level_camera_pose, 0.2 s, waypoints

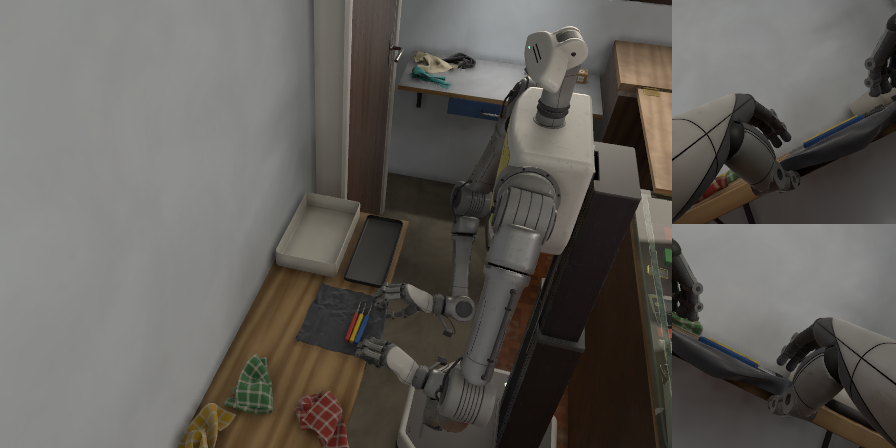R 151 1361 1172, -85 53 4, -52 -84 15, 44, tips 14 21 134, 25 80 135, 7 81 135, -11 81 131. L 102 1361 1009, -74 52 43, 51 85 -15, 43, tips 14 -21 134, 25 -80 135, 6 -81 135, -12 -81 131. Base. Camera 1371, 1 66 75, 100 -1 0
R538840543415553504448416515044t500500500i500500500m500500500r500500500 L526840502426552543551585485043t500500500i500500500m500500500r500500500 B500500500

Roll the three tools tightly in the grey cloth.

R538838543415552504449416515044 L526838502426552543551585485043
